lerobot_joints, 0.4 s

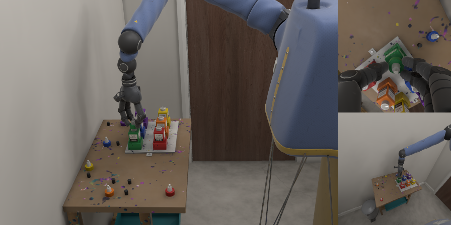R joints 117 28 -129 111 -58 14 -151, 721 -147 133, 0 1 -100, 75 -66 0, 25, tips 0 -24 176, 15 24 178, -15 23 177. Torso joints 723. Base. Camera 412 1325 946, 9 -88 -46, -100 -7 -6
{"j1.pos": 117.5, "j2.pos": 28.3, "j3.pos": -129.5, "j4.pos": 111.0, "j5.pos": -57.8, "j6.pos": 13.5, "j7.pos": -150.6, "grip.pos": 16, "thumb_x.pos": 0.0, "thumb_y.pos": -23.6, "thumb_z.pos": 175.9, "index_x.pos": 15.2, "index_y.pos": 24.3, "index_z.pos": 177.8, "middle_x.pos": -15.2, "middle_y.pos": 22.9, "middle_z.pos": 177.5, "t1.pos": 723.5, "forward.pos": 0.0, "left.pos": 0.0, "turn_left.pos": 0.0}

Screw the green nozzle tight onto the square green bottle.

{"j1.pos": 117.1, "j2.pos": 28.3, "j3.pos": -129.6, "j4.pos": 110.9, "j5.pos": -57.7, "j6.pos": 13.2, "j7.pos": -150.6, "grip.pos": 6, "thumb_x.pos": 0.0, "thumb_y.pos": -14.4, "thumb_z.pos": 172.7, "index_x.pos": 15.2, "index_y.pos": 15.8, "index_z.pos": 175.4, "middle_x.pos": -15.2, "middle_y.pos": 16.5, "middle_z.pos": 176.1, "t1.pos": 723.5, "forward.pos": 0.0, "left.pos": 0.1, "turn_left.pos": 0.0}
